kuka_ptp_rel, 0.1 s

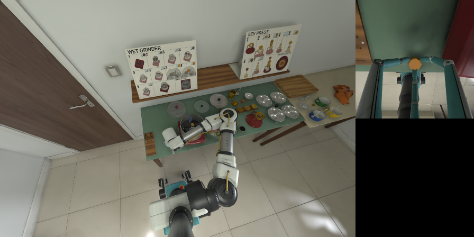R joints 97 35 -108 137 79 -78 -137, 400 -42 24, 0 0 -100, -49 -87 0, 32, tips 0 -22 198, 19 12 199, -20 12 199. Torso joints 287. Base. Camera 119 -23 1015, 48 -12 -87, -25 -97 0

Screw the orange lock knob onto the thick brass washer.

PTP_REL {A1 1.57, A2 0.58, A3 1.60, A4 0.44, A5 2.74, A6 -0.77, A7 -0.08}
GRIP(17.7)
